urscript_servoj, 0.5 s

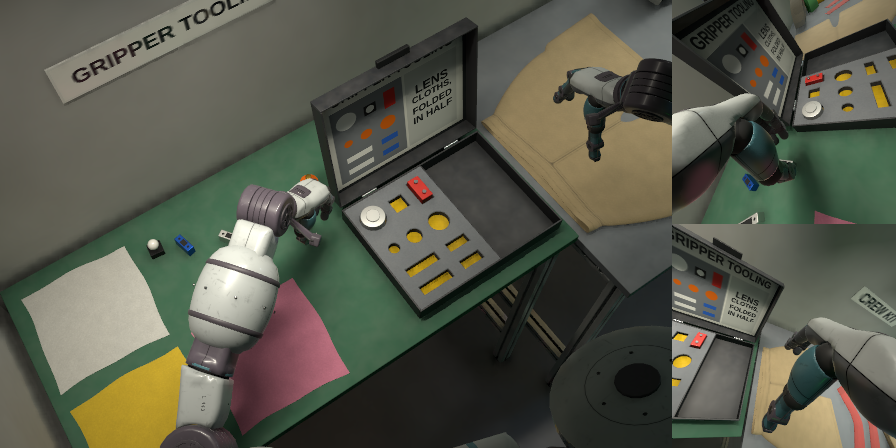R joints 144 52 -71 111 -100 97 -124, 705 -201 328, 0 0 -100, 100 0 0, 119, tips 21 -14 152, 30 130 154, 6 130 155. L joints 114 66 -62 103 93 -71 -6, 756 325 118, 0 0 -100, -74 67 0, 46, tips 21 -25 153, 30 -92 154, 6 -91 154. Torso joints 283. Base. Camera -17 433 1490, 48 -10 -87, -27 -96 -4
servoj([2.5082, 0.9104, -1.2475, 1.9375, -1.7430, 1.6917, -2.1579]) # right
rq_move(0) # right
set_thumb([0.021, -0.014, 0.152]) # right
set_index([0.030, 0.130, 0.154]) # right
set_middle([0.006, 0.130, 0.155]) # right
servoj([1.9839, 1.1472, -1.0788, 1.7955, 1.6185, -1.2395, -0.1084]) # left
rq_move(156) # left
set_thumb([0.021, -0.025, 0.153]) # left
set_index([0.030, -0.092, 0.154]) # left
set_middle([0.006, -0.091, 0.154]) # left
set_torso([0.283])
set_base([0.000, 0.000, 0.0000])

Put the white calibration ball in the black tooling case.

servoj([1.9549, 1.2424, -1.0487, 1.7178, 1.6105, -1.2358, -0.1269]) # left
set_thumb([0.022, -0.025, 0.153]) # left
